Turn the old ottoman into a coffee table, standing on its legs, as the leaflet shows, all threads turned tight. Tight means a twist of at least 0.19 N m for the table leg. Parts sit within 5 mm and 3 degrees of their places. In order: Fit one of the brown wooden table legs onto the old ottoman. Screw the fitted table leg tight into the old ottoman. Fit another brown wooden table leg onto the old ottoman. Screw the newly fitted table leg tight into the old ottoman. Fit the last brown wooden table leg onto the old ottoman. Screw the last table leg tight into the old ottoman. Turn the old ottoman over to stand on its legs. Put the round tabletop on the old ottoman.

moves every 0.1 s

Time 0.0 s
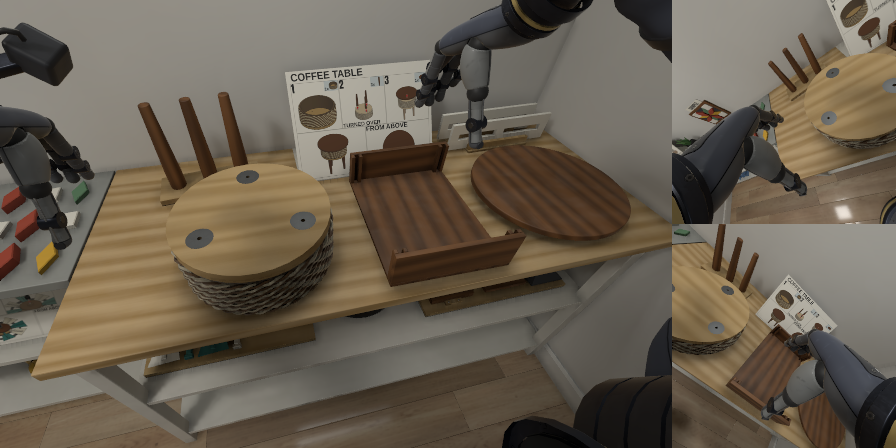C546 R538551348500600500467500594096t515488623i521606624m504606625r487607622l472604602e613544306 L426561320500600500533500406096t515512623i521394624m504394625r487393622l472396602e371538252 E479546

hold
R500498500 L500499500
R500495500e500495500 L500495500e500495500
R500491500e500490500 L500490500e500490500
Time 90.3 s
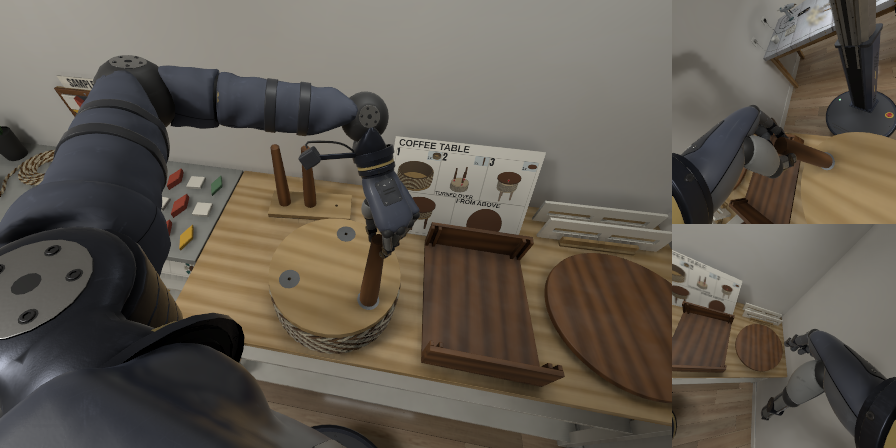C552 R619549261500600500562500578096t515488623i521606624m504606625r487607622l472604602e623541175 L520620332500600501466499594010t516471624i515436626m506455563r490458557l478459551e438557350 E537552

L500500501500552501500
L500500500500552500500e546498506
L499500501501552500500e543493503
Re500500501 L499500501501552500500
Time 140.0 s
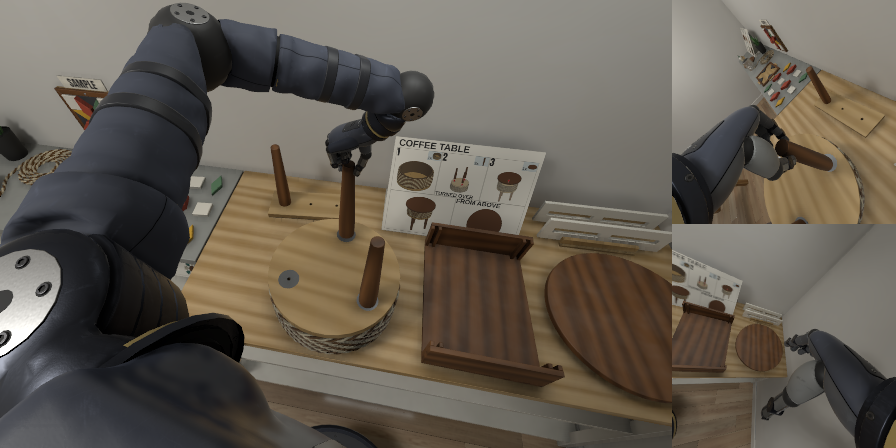C552 R619549261500600500562500578096t515488623i521606624m504606625r487607622l472604602e623541175 L508617380500600500591500459012t514474624i516439626m507455563r490457556l478458551e457545353 E537552

L499496500
L500495500
L500496500
hold
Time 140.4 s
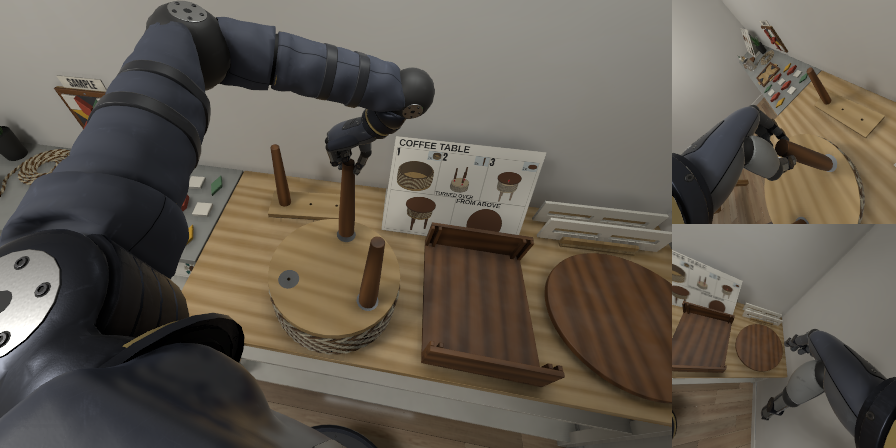C552 R619549261500600500562500578096t515488623i521606624m504606625r487607622l472604602e623541174 L508615379500600500591500459012t514474624i516439626m507455563r490457556l478458551e457544352 E537552

hold
hold
L500499500
hold
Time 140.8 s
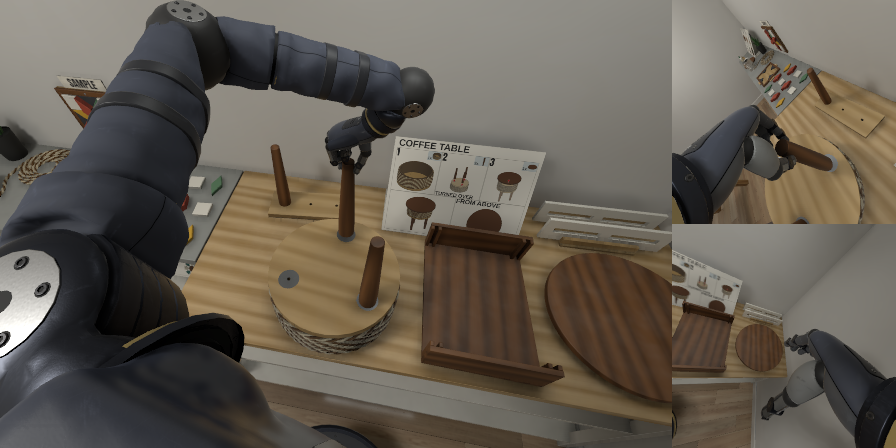C552 R619549261500600500562500578096t515488623i521606624m504606625r487607622l472604602e623541175 L508615380500600500591500459012t514474624i516439626m507455563r490457556l478458551e457544352 E537552

hold
hold
hold
L500500500
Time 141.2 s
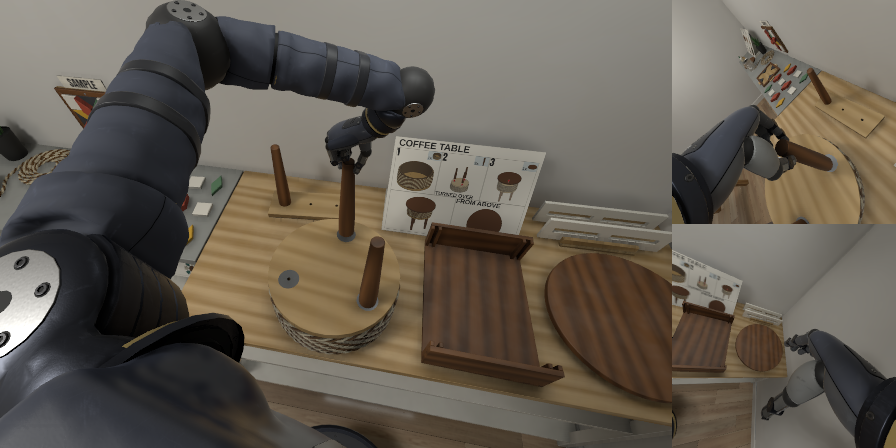C552 R619549261500600500562500578096t515488623i521606624m504606625r487607622l472604602e623541175 L508615380500600500591500459012t514474624i516439626m507455563r490457556l478458551e457544352 E537552

L500500501
L500501501t505466486
L500501501
L500500501
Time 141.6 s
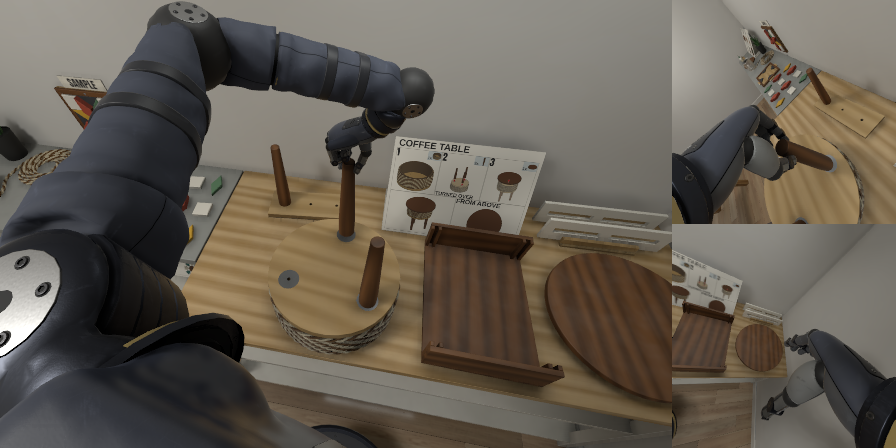C552 R619549261500600500562500578096t515488623i521606624m504606625r487607622l472604602e623541174 L508616380500600500591500459012t515474624i516439626m507455563r490457556l478458551e457544352 E537552

L500500501
L500500501
L500501501
L500503500
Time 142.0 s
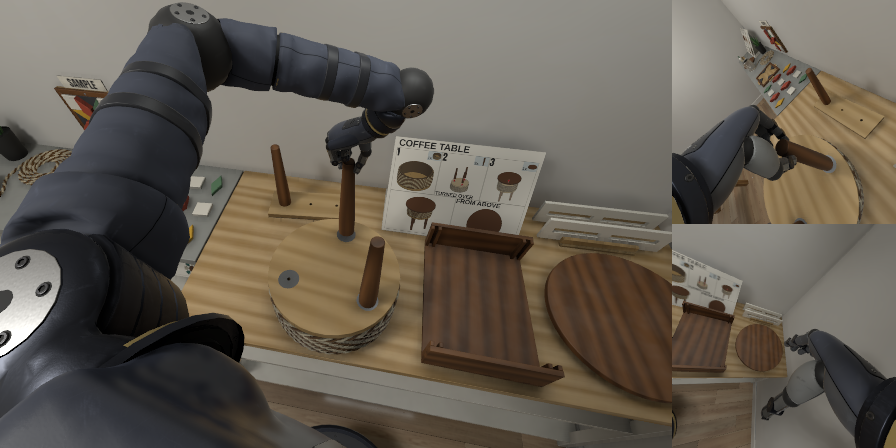C552 R619549261500600500562500578096t515488623i521606624m504606625r487607622l472604602e623541175 L508616381500600500591500459012t515474624i516439626m507455563r490457556l478458551e457544352 E537552

L499504500
L499504500
L500505500
L500505499
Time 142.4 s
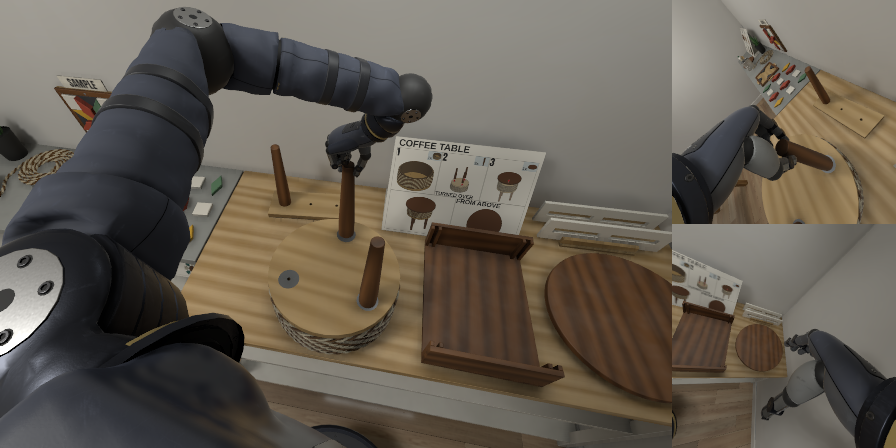C552 R619549261500600500562500578096t515488623i521606624m504606625r487607622l472604602e623541174 L508619381500600500591500459012t515474624i516439626m507455563r490457556l478458551e458546352 E537552

L500503499
hold
hold
hold
L501500499500507500500
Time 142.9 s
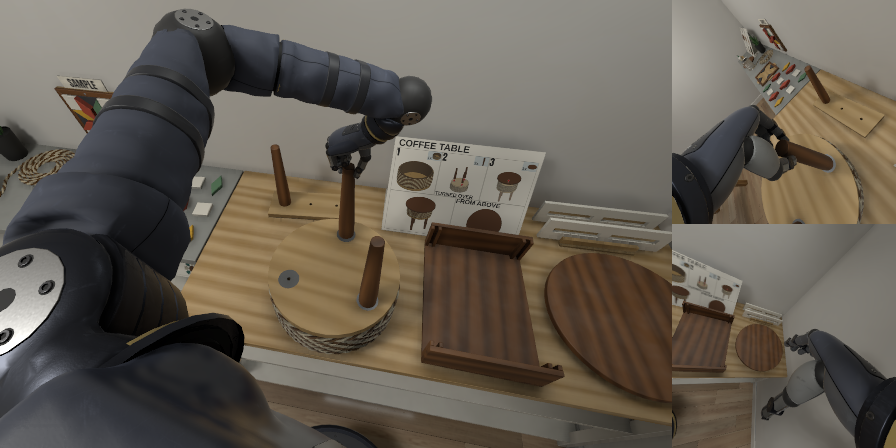C552 R619549261500600500562500578096t515488623i521606624m504606625r487607622l472604602e623541175 L508619381500600500591500459012t515475624i516439626m507455563r490457556l478458551e458546353 E537552

L503500498500517500500
L503500498500532499500e481491498
L502500499500545499500
L502500498500551500500
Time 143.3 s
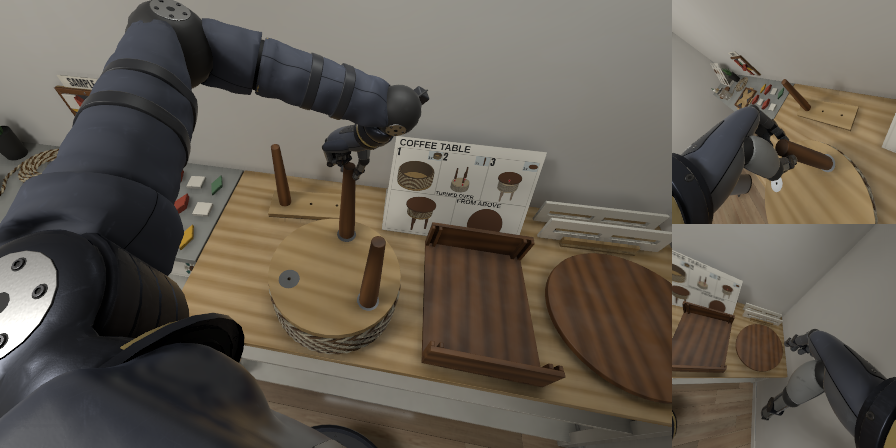C552 R619549261500600500562500578096t515488623i521606624m504606625r487607622l472604602e624541174 L509619380500600500565500424012t516474624i516439626m507455563r490457556l478458551e450543352 E537552

L501500498500551500500e458496492
L501501498500552500500
L501501497499552500500
L500501497499552499500
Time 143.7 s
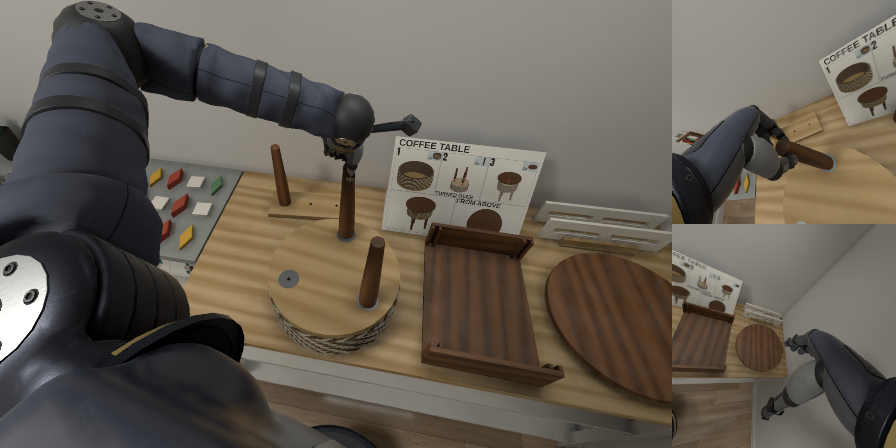C552 R619549261500600500562500578096t515488623i521606624m504606625r487607622l472604602e623541174 L509619380499600500496500400012t516474624i515439626m507455563r490457556l478458551e432543348 E537552

L500501497500551499500
L499500497500546499500
L499501497499541500500
L499501497499538500500
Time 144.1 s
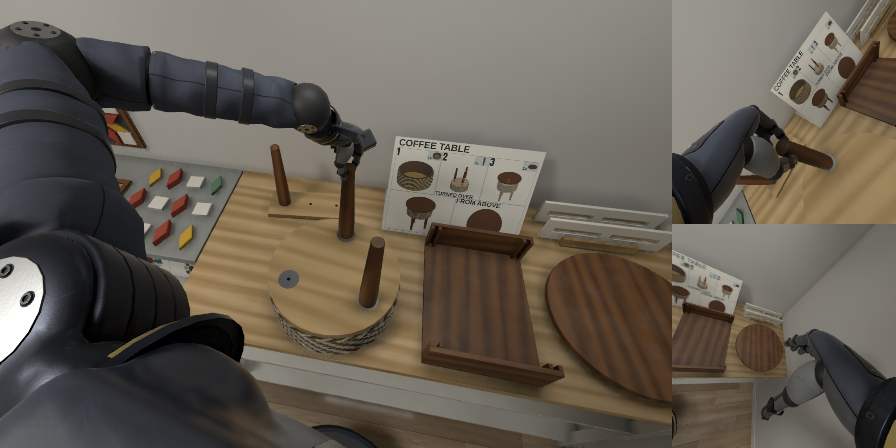C552 R619549261500600500562500578096t515488623i521606624m504606625r487607622l472604602e623541174 L509619380499600500433499425012t516474624i515439626m507455563r490457556l478458551e418546342 E537552

L498501497500535499500
L498501498500532499500
L498501498500531500500e500509501
L498501499499533500500
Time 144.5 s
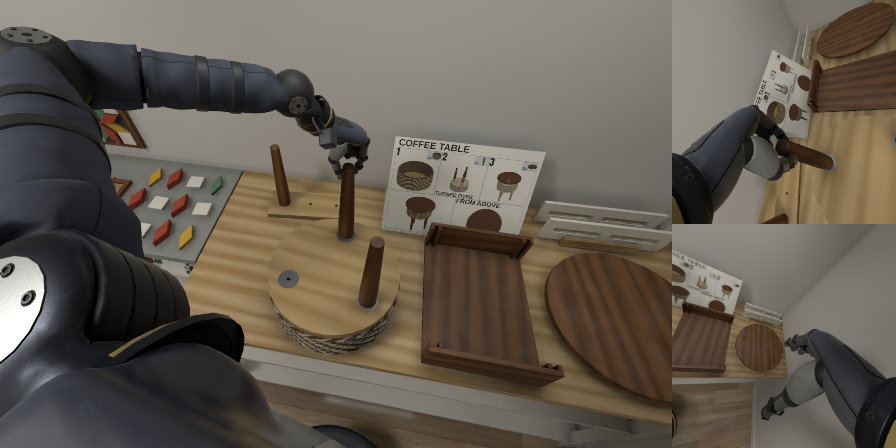C552 R619549261500600500562500578096t515488623i521606624m504606625r487607622l472604602e623541174 L509619380500600501406500465012t516474624i515439626m507455563r490457556l478458551e416548342 E537552

L497501499499534500500
L497501499500535500500
L497501499500540500500
L497501500499546500500
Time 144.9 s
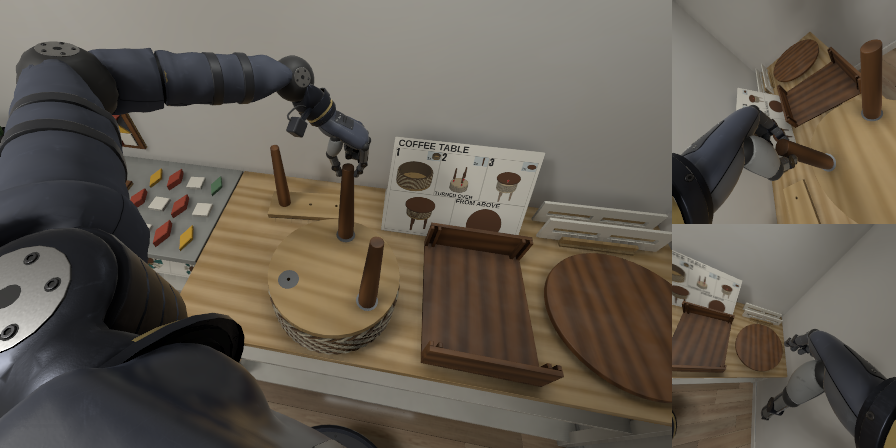C552 R619550261500600500562500578096t515488623i521606624m504606625r487607622l472604602e623542175 L509619380500600501402500518012t517474624i515439626m507455563r490457556l478458551e422552345 E537552

L497501500499550501500
L498501501500551501500e545504516
L498501501500552500500t501466487
L498500501499552501500
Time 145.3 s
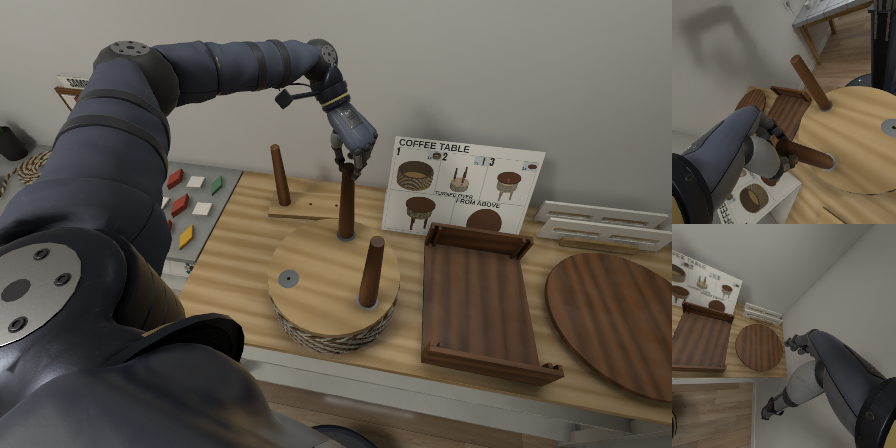C552 R619549261500600500562500578096t515488623i521606624m504606625r487607622l472604602e623541175 L509619380501600501440500580012t517474624i515439626m507455563r490457556l478458551e440554351 E537552

L498501502500551501500e553501509
L498501502500550501500
L499500502500544501500
L499501502500535501500
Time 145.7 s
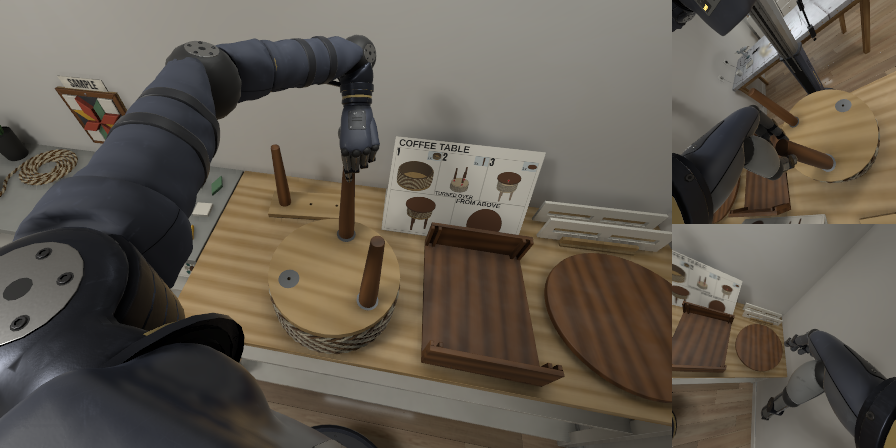C552 R619549261500600500562500578096t515488623i521606624m504606625r487607622l472604602e623541175 L509619380500600500507500600011t516473624i515438626m507455563r490457556l478458551e459555353 E537552

L500501502500521501500
L500500502
hold
hold
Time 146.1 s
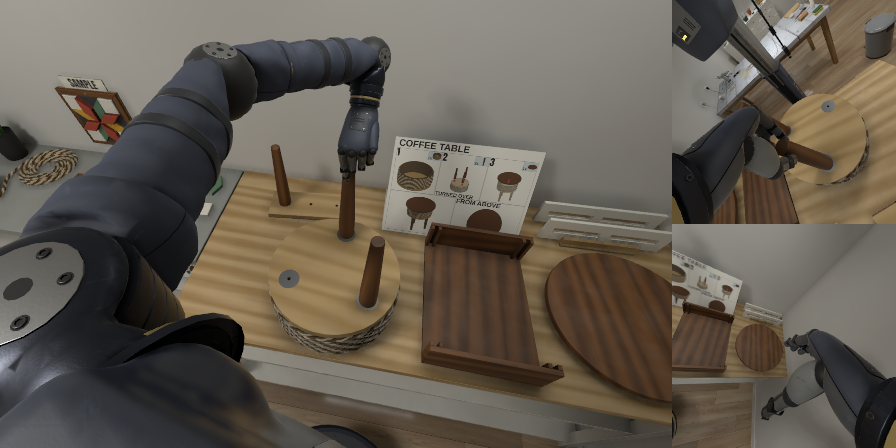C552 R619549261500600500562500578096t515488623i521606624m504606625r487607622l472604602e623541175 L509619380500600500525500597011t516473624i515438626m507455563r490457556l478458551e463555353 E537552

L500499502500498500500t501474491i506529487
L500499502500496500500t500489498i502512497
L500499502501491500500t500501500i500499500
L501499502501485500500t501502500i500498500e491496500
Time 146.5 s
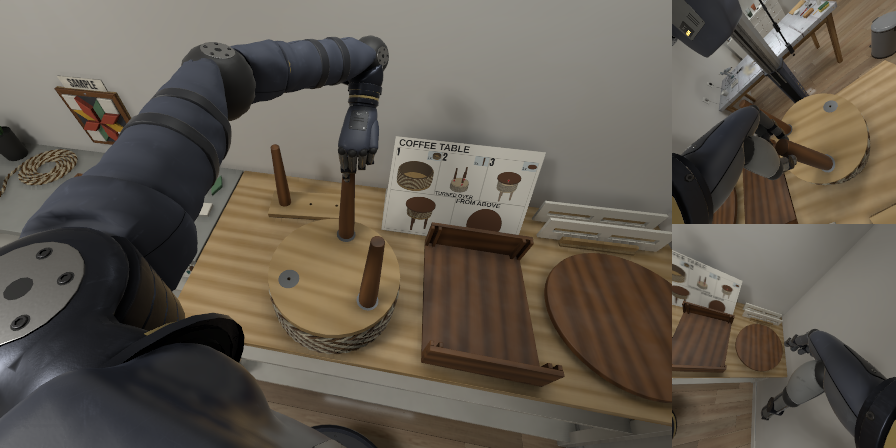C552 R619549261500600500562500578096t515488623i521606624m504606625r487607622l472604602e623541175 L509619380499600500519500598013t515474624i515436627m507455563r490457556l478458551e462555353 E537552

L500500501500471499500t501503499i500498499
L500500501500457499500t501504500i500498499
L499500501500450500500t500504500i500494499m500500502r500500503l500500502e454499496
L499499500500448500500t500501500i500494499m500501507r500501504l501502505
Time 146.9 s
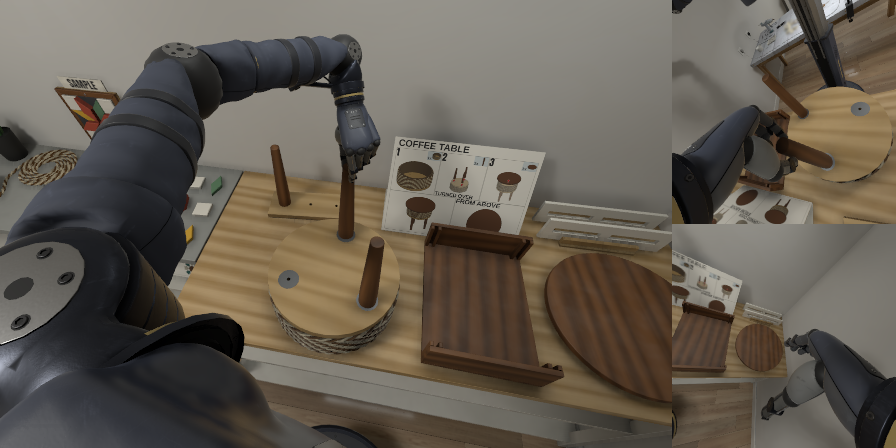C552 R619550261500600500562500578096t515488623i521606624m504606625r487607622l472604602e623542175 L509619380500600500473500596018t516477624i515433626m506455563r490457556l478458551e449555352 E537552

L499499499500448499500t499499500m500502508r500502507l501504505
L500499499500448499500i500499500m500501508l501502505e448494486
L500499499500448499500i500501500m500500505r499500503l500500503
L500499499500450499500i500502500r500500502l500500503
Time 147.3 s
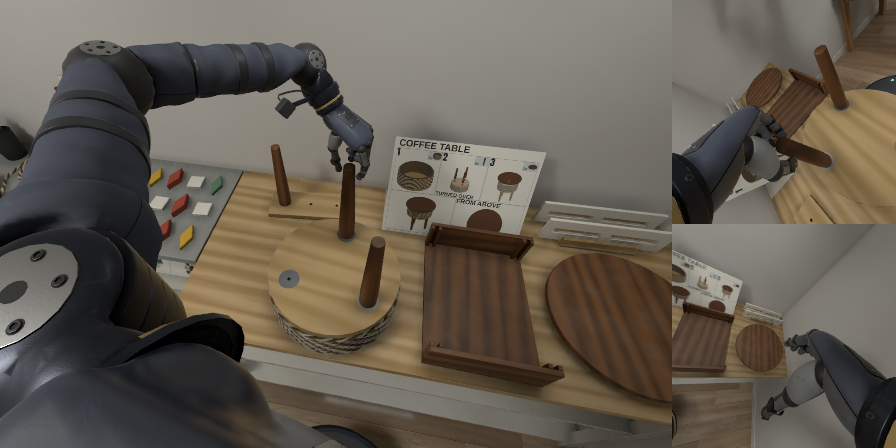C552 R619549261500600500562500578096t515488623i521606624m504606625r487607622l472604602e624541175 L509619380499600500409499542020t515477624i515428625m507457573r490459563l479461557e428552347 E537552

Re500500499 L500499499500455499500r500500502e469490485
L500500500500461499500m500500501r500501502
L500500500501465499500
L500500499501467500500
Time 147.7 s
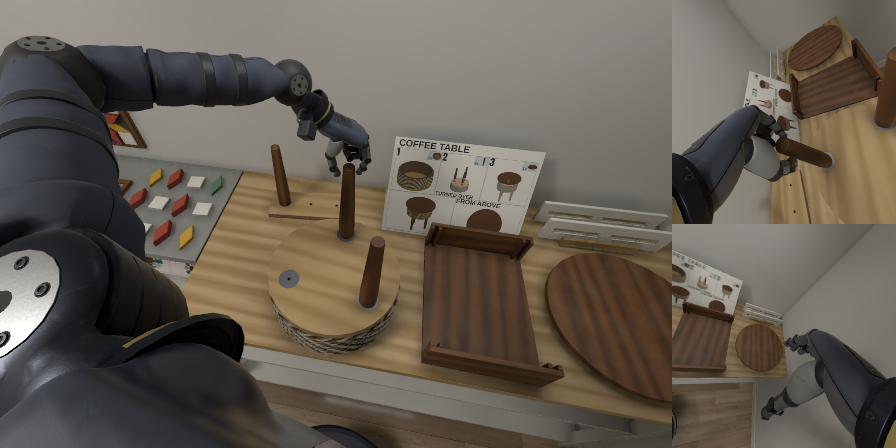C552 R619549261500600500562500578096t515488623i521606624m504606625r487607622l472604602e623541175 L509619380499600500401499483019t515477624i515429625m507457574r490459565l479461559e418549343 E537552

L501499499500468500500e495487496
L501500499500469499500
L501500500500468499500
L500500500500466500500
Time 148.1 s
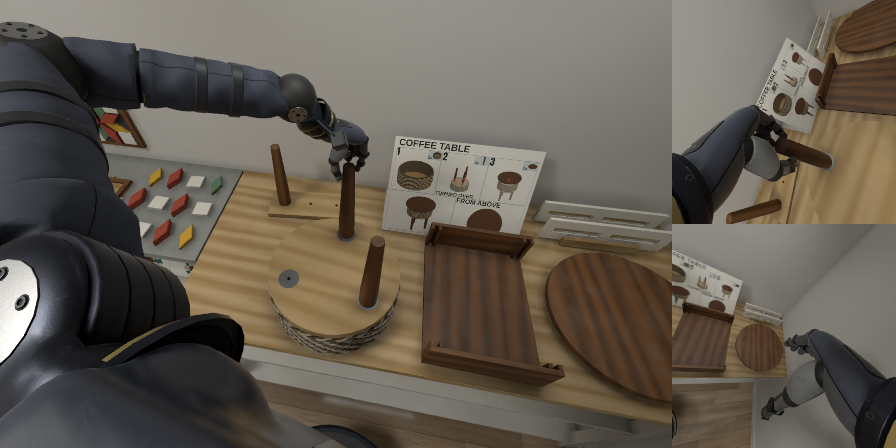C552 R619549261500600500562500578096t515488623i521606624m504606625r487607622l472604602e623541175 L509619380500600500420500440019t515477624i515429625m507457574r490460566l479461559e417545342 E537552

L500499501500465500500
L500500501500460500500
L501500501500453500500e530494515
L501500500500450500500
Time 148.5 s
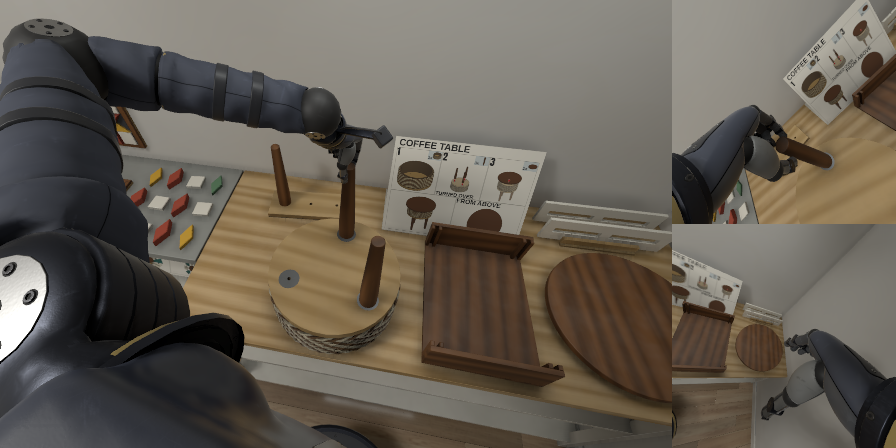C552 R619549261500600500562500578096t515488623i521606624m504606625r487607622l472604602e624541175 L509619380501600499467500405019t515477624i515429625m507457574r490460566l479461559e424545345 E537552

L501500500500449501500
L501501500500448501500e547497515
L501500500500448501500
L500500500500448501500
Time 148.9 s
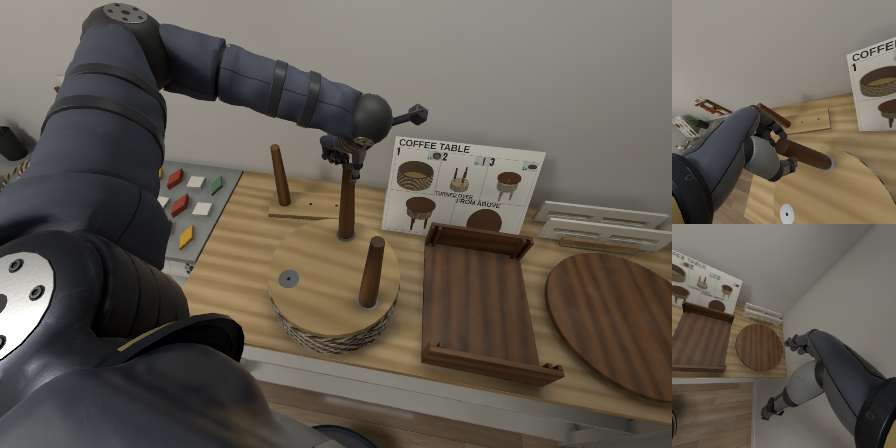C552 R619549261500600500562500578096t515488623i521606624m504606625r487607622l472604602e623541175 L509619380501600501541500409019t515477624i515429625m507457574r490460566l479461559e442544351 E537552

L499500499499449501500e542504506
L499500499499456501500
L500499499499464500500
L500500499499478500500
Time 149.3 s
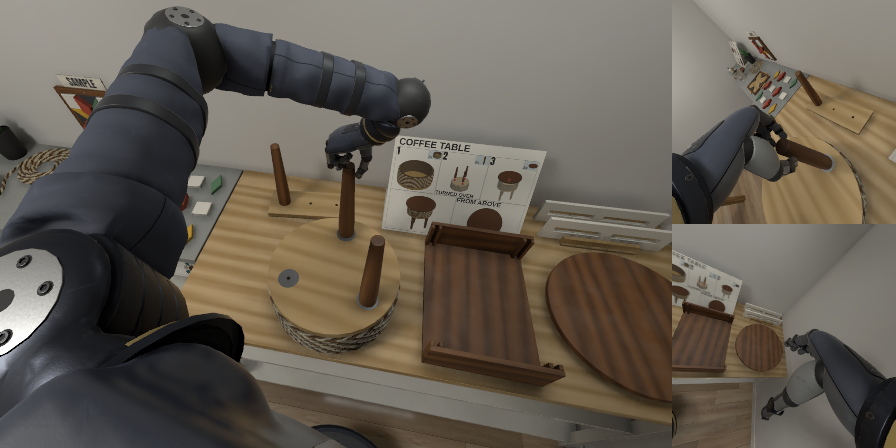C552 R619548261500600500562500578096t515488623i521606624m504606625r487607622l472604602e623541175 L509618380500600501588500453019t515477624i515429625m507457574r490460566l479461559e456546353 E537552

hold
hold
L500500500499501500500t500499500i500501500
L500501500499502500500t500490500i500510500
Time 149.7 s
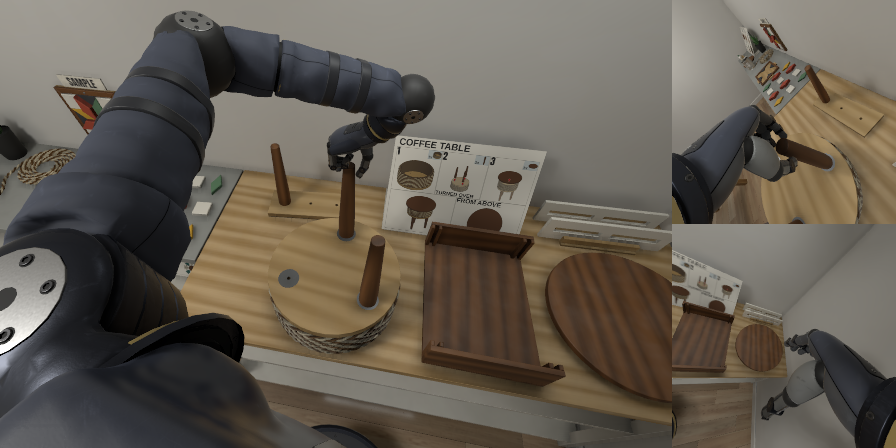C552 R619548261500600500562500578096t515488623i521606624m504606625r487607622l472604602e624541175 L509618380500600500591500459019t515477624i515429625m507457574r490460566l479461559e458546353 E537552

L501501500499504500500t500489500i500511500
L500500500500506500500t500492500i500508500
L500500500500508500500t501493497i502508497m500500499
L499500500500512500500t502480493i504521492m500500497r500500497l500500498
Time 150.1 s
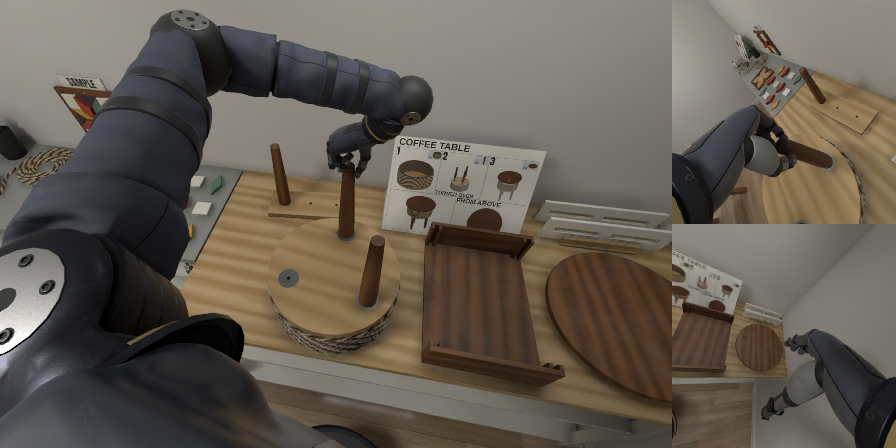C552 R619548261500600500562500578096t515488623i521606624m504606625r487607622l472604602e623541175 L509618380500600499587500451011t515472625i515434626m507457574r490460566l479461559e457546353 E537552

L499500500500527500500t503469486i506531485l501500497e484494499
L500500501500542500500t502469487m500500497r500500497
L500500500500550500500t503467486i506532485m500500497r500500497l501499497
L500499500500551499500t502467486m500500497e458496492
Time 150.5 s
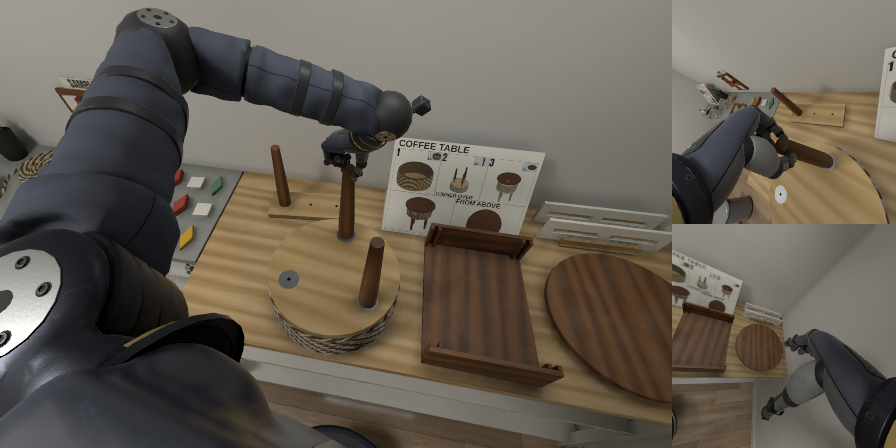C552 R619550261500600500562500578096t515488623i521606624m504606625r487607622l472604602e623541175 L509620380499600499549500413009t516471624i515436625m507457570r490460562l479461556e445545352 E537552

L500500500500551499500m500500497r500500497l500500498
L500500500500551499500m500500497r500499497l500500498
L500500500500551500500e457503484
L500500500500550500500m500500497r500499497l500499498
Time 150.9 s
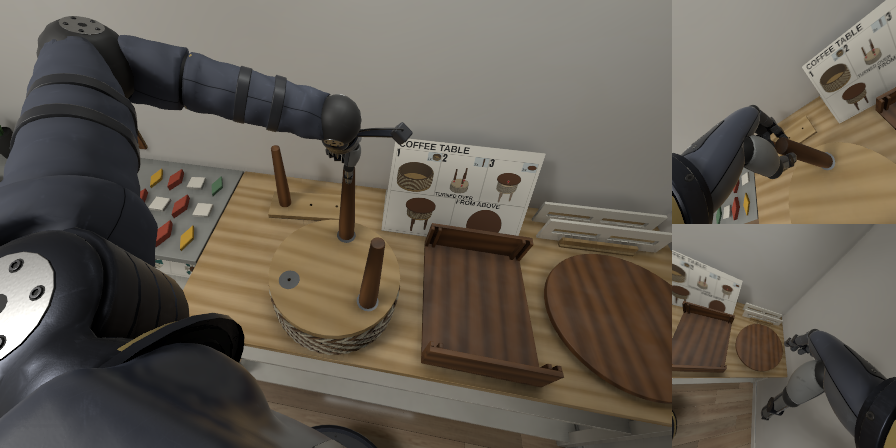C552 R619550261500600500562500578096t515488623i521606624m504606625r487607622l472604602e624542174 L509620380499600500476499403009t516471624i515436625m507457566r490459559l479460553e427546347 E537552

L500500500500545499500
L500500500500540499500e480499489
L500500500500537499500m500499498r500499499l500499499
L500500500500534500500
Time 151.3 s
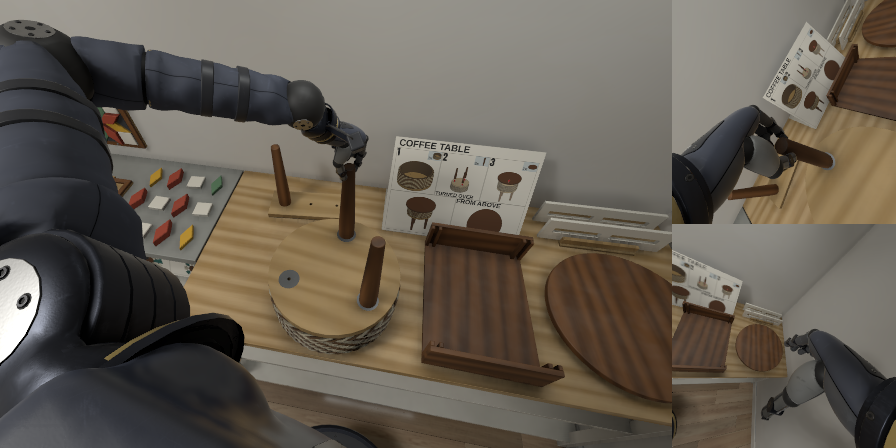C552 R619549261500600500562500578096t515488623i521606624m504606625r487607622l472604602e624541174 L509619380499600500424500435009t516471624i515435625m507456564r490458557l478459552e418545342 E537552

L500500500500531500500
L500500500500530500500e500508501
L499500500500532500500
L499500500500534500500
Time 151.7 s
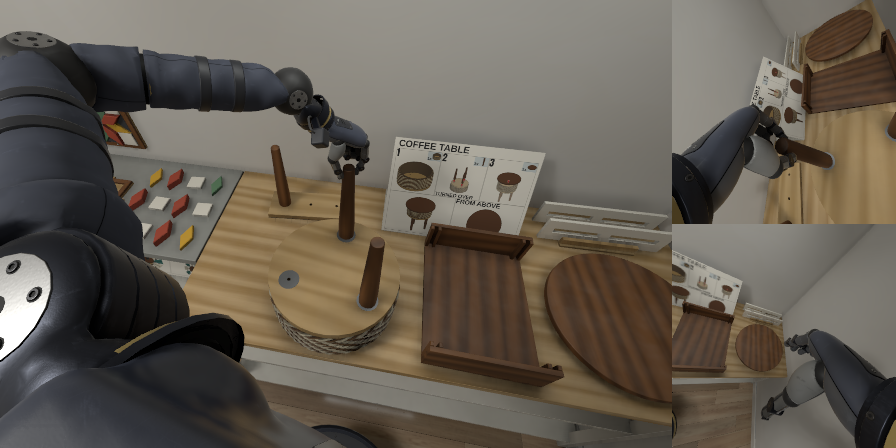C552 R619550261500600500562500578096t515488623i521606624m504606625r487607622l472604602e623541174 L509620380499600500403499476010t516471624i515435625m507456563r490458556l478459551e417548342 E537552

L500500500500535500500
L500500500500540500500
L500500500500546500500
L500500500499549500500
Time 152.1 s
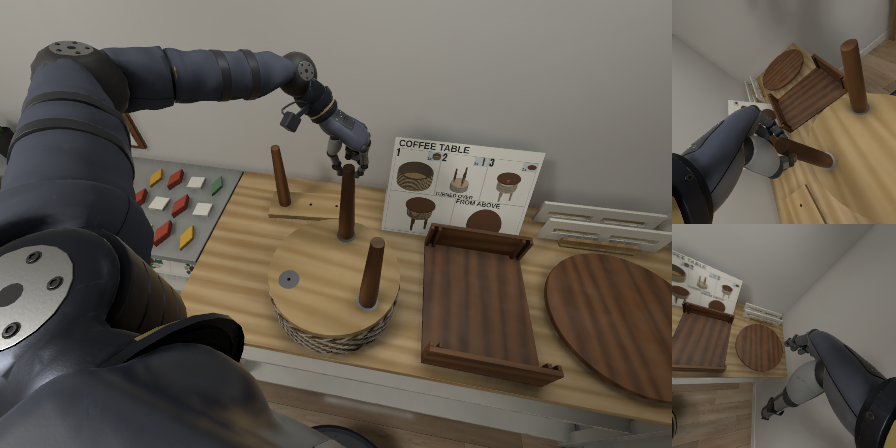C552 R619550261500600500562500578096t515488623i521606624m504606625r487607622l472604602e623541174 L509620380500600501406499534010t516471624i515435625m507456563r490458556l478459551e426552347 E537552

L500500500499551500500e544505516
L500500500500552500500
L500500500500552501500t500467486m500499500r499499499
L500500500500552501500e551502507
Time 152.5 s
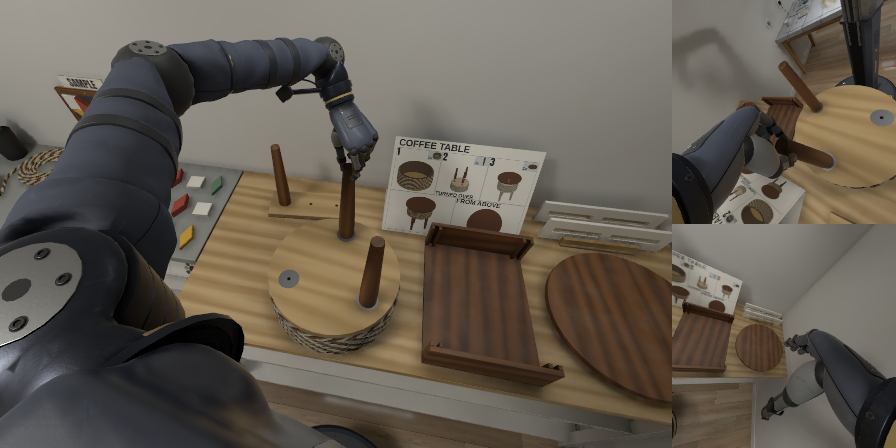C552 R619549261500600500562500578096t515488623i521606624m504606625r487607622l472604602e623541175 L509619380501600500455500589010t516471624i515435625m507455563r490458556l478459551e445554352 E537552

L500500500500551501500
L500499500501545501500
L500499500501536502500e530498501
L500499500500522502500
